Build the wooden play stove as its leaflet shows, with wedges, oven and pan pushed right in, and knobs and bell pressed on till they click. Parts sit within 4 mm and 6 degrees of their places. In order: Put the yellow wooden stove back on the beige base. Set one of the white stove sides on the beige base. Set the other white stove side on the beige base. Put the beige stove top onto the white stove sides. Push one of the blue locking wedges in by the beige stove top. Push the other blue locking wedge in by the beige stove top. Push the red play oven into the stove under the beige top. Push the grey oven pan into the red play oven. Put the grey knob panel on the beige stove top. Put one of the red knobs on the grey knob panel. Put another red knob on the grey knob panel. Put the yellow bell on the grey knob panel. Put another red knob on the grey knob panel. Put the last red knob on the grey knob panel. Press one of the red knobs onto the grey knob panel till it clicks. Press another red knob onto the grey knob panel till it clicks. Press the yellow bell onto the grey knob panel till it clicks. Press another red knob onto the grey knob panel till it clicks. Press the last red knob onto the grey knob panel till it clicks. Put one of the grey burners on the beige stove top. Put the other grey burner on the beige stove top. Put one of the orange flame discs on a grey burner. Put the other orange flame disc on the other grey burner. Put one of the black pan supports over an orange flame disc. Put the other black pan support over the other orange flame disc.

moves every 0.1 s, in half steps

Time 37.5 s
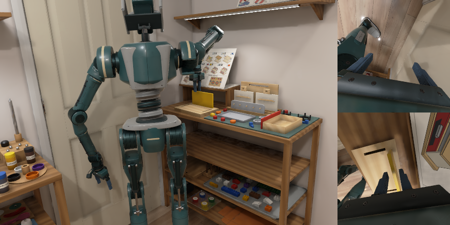C516 R552600726502600500576499565030e576502670 L392722618512598515423500564110e379596588

R523454451496498506500
R538462421493496509500
R552470407491496510500
R561476407491496510500
R576476418493496509500e579530395
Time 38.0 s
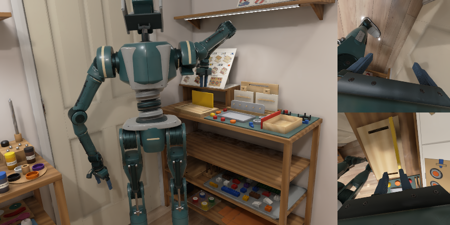C516 R563590707494600495575508566030e592499650 L392722618513598515423500564110e379596588

R591476433496498506500
R602476448497498503500
R605476460499498503500e538538419
R609478469502498504500e523522432
R614480476506500504500e510502446
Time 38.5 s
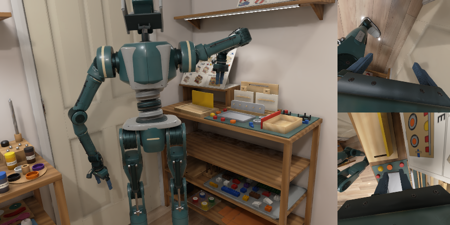C516 R589584694488599494573513567030e606509625 L392722618512598515423500564110e379596588

R619484485511500506500e503490455
R621490493516500508500
R618500507527500513500
R610512519536502518500
R598520526541502520500
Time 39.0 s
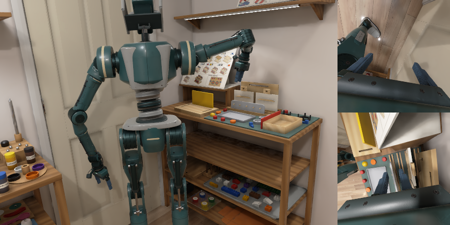C516 R620583693477596514572507569030e608512617 L392722618512598515423500564110e379596588

R585524532540500518500
R555528529530500514500
R526532521518500507500
R508522514
R500506506502502499500
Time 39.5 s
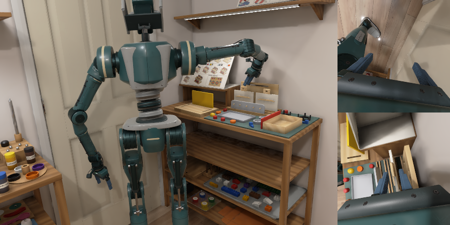C516 R633589699467588535571499570030e610523620 L392722618512598515423500564110e379596588

hold
R499500498500500500500
hold
hold
R494512502
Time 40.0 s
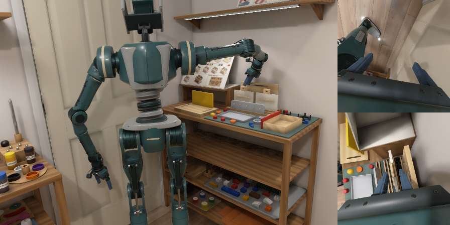C516 R632590699467587535572499570030e610523619 L392722618512598515423500564110e379596588

R489526505498502501500
R486534508
R489532509
R489530509
R490524508
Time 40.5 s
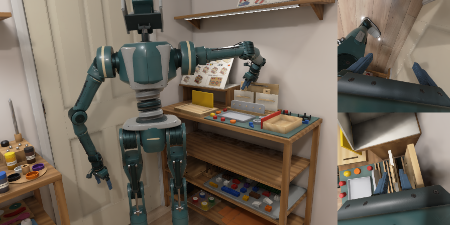C516 R629597701467588535572500569030e610526621 L392722618512598515423500564110e379596588

R494514507
hold
R500500500
hold
R500500500500500500470
hold
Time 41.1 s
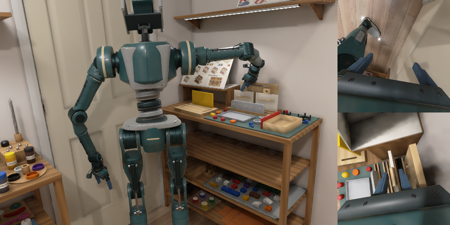C516 R629599702467588535572500569025e610528622 L392722618512598515423500564110e379596588

hold
hold
hold
hold
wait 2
R500478500
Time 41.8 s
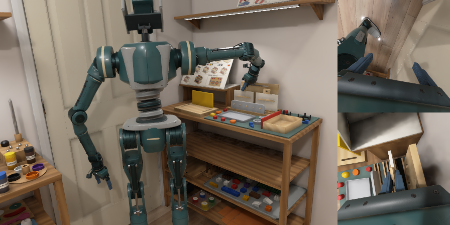C516 R629599702467588535572500569009e610528622 L392722618512598515423500564110e379596588

R499454498
R495430493499496498500
R487420486499488498500
R472420470498474496500
R457428455500462494500
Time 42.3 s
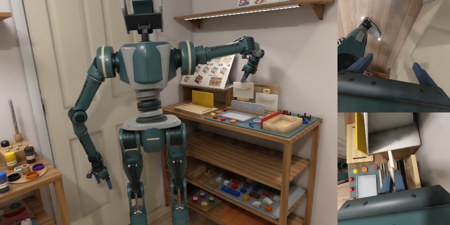C516 R626582699465588531565499576009e609519617 L392722618512598515423500564110e379596588

R445444441500452496500
R438458435499446498500
R431474434499444498500
R425482434500444500500
R415492438502446504500
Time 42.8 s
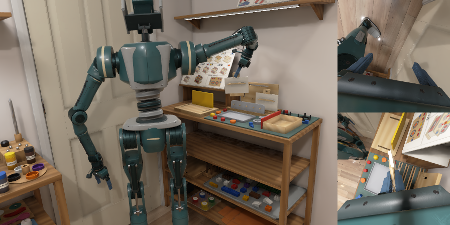C516 R609572682457590512523498597009e606506607 L392722618512598515423500564110e379596588

R406502446502450506500
R399514456502456504500
R391524463500460504500
R389532473500468504500
R390536481502474504500
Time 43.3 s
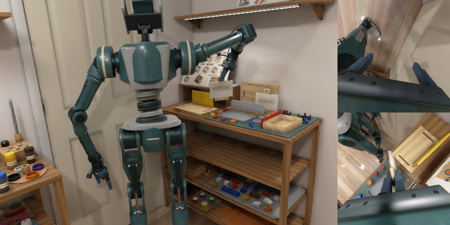C516 R584575672453588496487497599009e605504603 L392722618512598515423500564110e379596588

R393536493502476504500
R398534506499478503500
R405530521499480503500
R408524534500482500500
R411518551500480500500
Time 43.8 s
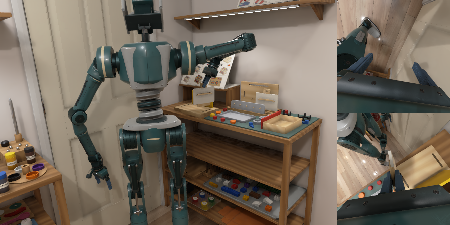C516 R554585674453587485465497594009e609518616 L392722618512598515423500564110e379596588

R416512564500480500500
R424508577498482501500
R428504587498484501500e434630627
R432500596499482498500
R438498600499482498500
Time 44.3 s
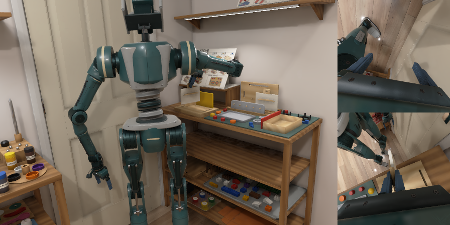C516 R534587696458587476449499586009e597555648 L392722618512598515423500564110e379596588

R441500601497482499500e412518611
R448504602497482499500e415486603
R465510593499486498500e429472580
R483516579500490500500e440478558
R510520559501494502500
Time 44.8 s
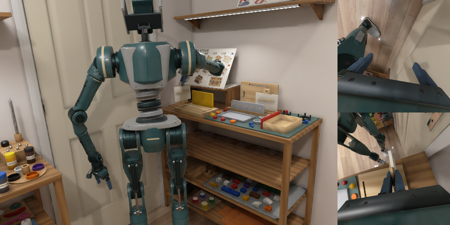C516 R522589720463587467438503578009e576554672 L392722618512598515423500564110e379596588

R527524539
R525518518502498499500
hold
R502500499
hold
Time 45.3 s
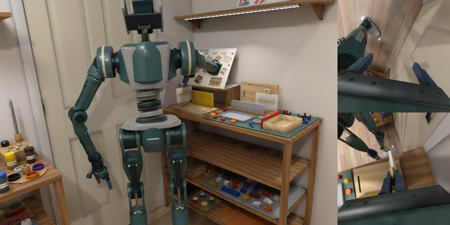C516 R526593725464587467436502577009e573553674 L392722618512598515423500564110e379596588

hold
hold
R499502507501502502500
R498504512
R499502509
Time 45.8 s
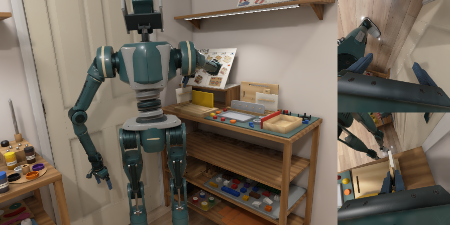C516 R526593727463587468437501577009e573554675 L392722618512598515423500564110e379596588

R500500504
hold
R500500500
hold
R504502498
R507504497
R509506496
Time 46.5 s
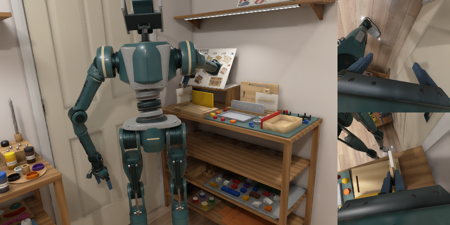C516 R527594727463587468437501577009e573554674 L392722618512598515423500564110e379596588

R507508497
R506510498
R504510498
R502510499
R500510500
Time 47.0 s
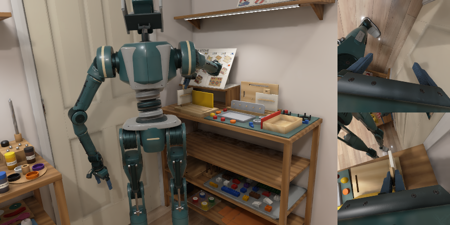C516 R528596726463587468437501577009e574555674 L392722618512598515423500564110e379596588

R500512500
R500512500500500500500
R500510500
R500510500
R500510500
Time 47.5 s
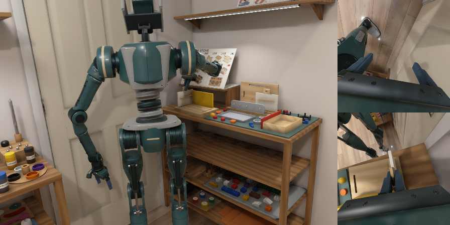C516 R528599726463587468436501577009e573556673 L392722618512598515423500564110e379596588

R500510500
R500508500
R500506500
hold
hold
R500502500500500500514
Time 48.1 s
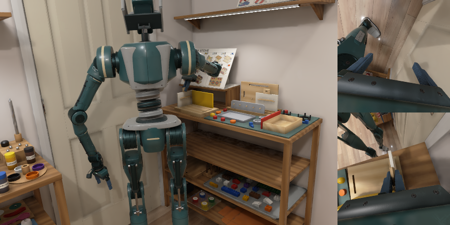C516 R528601726463587468436501577009e573556673 L392722618512598515423500564110e379596588

R500500500
hold
hold
hold
hold
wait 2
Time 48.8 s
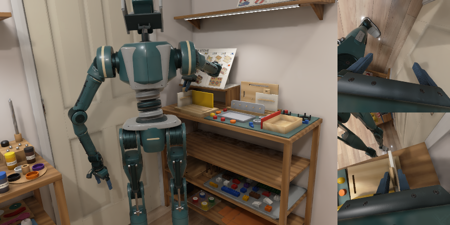C516 R528601726463587468436501577023e573556673 L392722618512598515423500564110e379596588

R507482506500500500507
R516462513
R522452517502502499500
R528454514503508497500
R540460507507524491500
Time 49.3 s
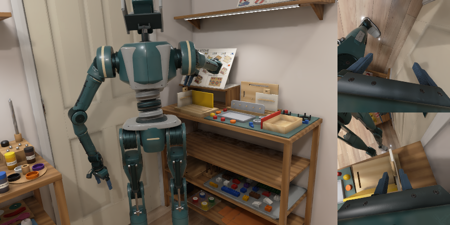C516 R534591730463588471440501580030e574552674 L392722618513598515423500564110e379596588

R550468496512540486500
R557476487516550487500
R562484478516552487500
R566500457510548487500
R569516436503544486500
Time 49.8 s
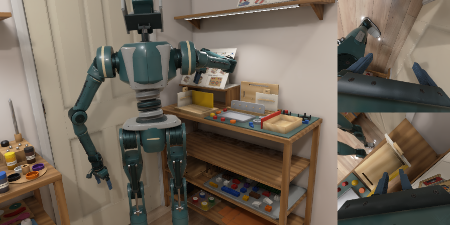C516 R549587724468595497477495597030e593549657 L392722618513598515423500564110e379596588

R559524419493540483500
R549524410484536478500
R534520421483528479500
R523514442485520485500
R513508469490512491500
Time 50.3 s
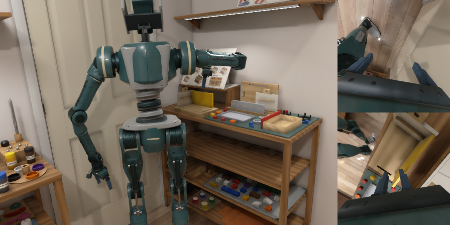C516 R560592704483598495506506600030e604543640 L392722618512598515423500564110e379596588

hold
R500500500
hold
R500500500
B499497499
B496493497
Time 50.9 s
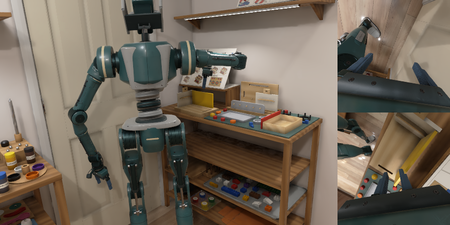C516 R561592703484599494508508599030e605543640 L393722618513598515423500564110e379596588

B493488494
B490483492
B488479490
B485475488
B483471486
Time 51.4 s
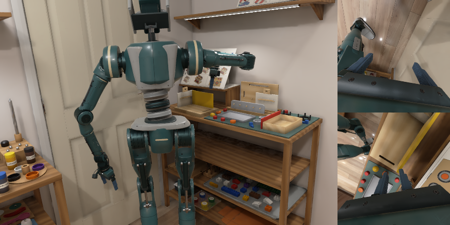C516 R573592696484599494511508599030e616543631 L402722617513598514425500566110e389596587

B482468485
B481466484
B479464484
B478464483
B478464483
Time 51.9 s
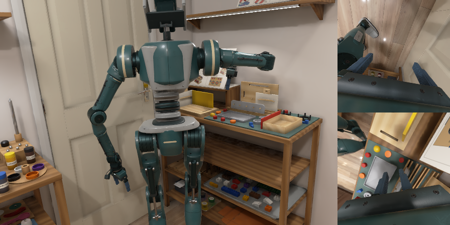C516 R600592680484599495517508598030e637543614 L424722611514598514430500571110e408596583

B479464482
B479464483
B480465484
B482468485
B484471486
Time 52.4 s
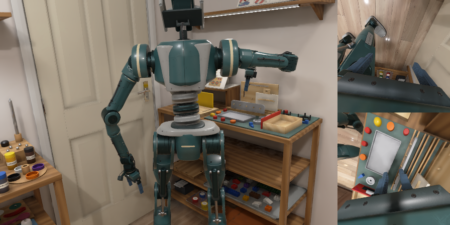C516 R623592664483599496523508597030e658543594 L444722606514598513434500575110e428596578

B485475488
B488479491
B490483492
B493488494
B496493496
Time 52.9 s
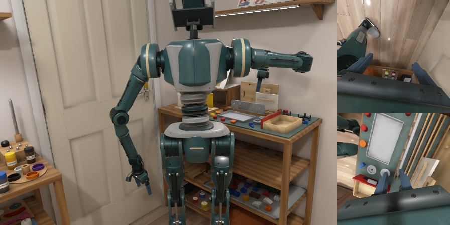C516 R639592652483599497527508596030e669543583 L457722601515598512437500577110e438596574

hold
hold
R502498504500502500500
R516490517501512497500
R532482534503524497500
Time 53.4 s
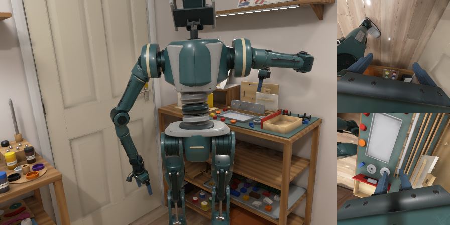C516 R641591653484599498531507595030e670543583 L458722601515598512437500578110e439596574

R550472551505538496500
R563464562506548493500
R566472563503550492500
R557490558501546491500
R538514545501534491500
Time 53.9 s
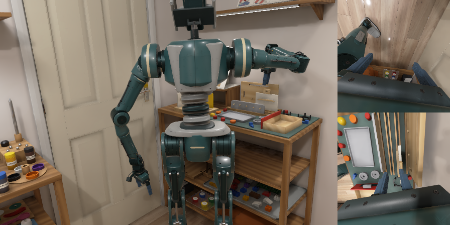C516 R656585668491599506566501575030e667544592 L458722601515598512437500578110e439596574

R518530527501520493500
R507524512501508497500
hold
hold
hold
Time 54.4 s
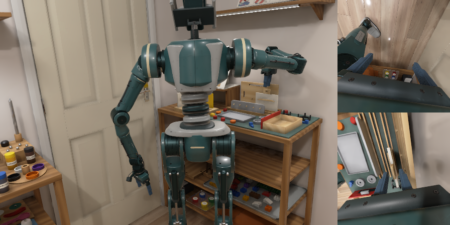C516 R658589672494600507572499569030e666546594 L458722601515598512437500578110e439596574

R499516498499502498500
R498532496
R497536497
R497534499498500501500
R496532502
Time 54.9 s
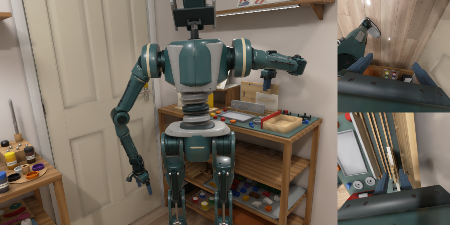C516 R658595671495600507573499569030e666547593 L458722601515598512437500578110e439596574

R497530503
R498518501
hold
hold
hold
R500500500500500500470
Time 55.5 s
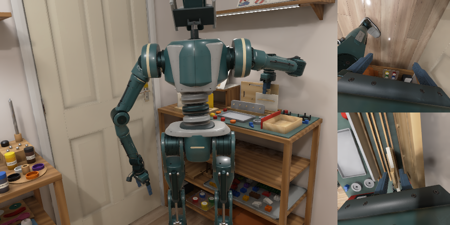C516 R657600672495600506573500569030e666549594 L458722601515598512437500578110e439596574

hold
hold
hold
hold
hold
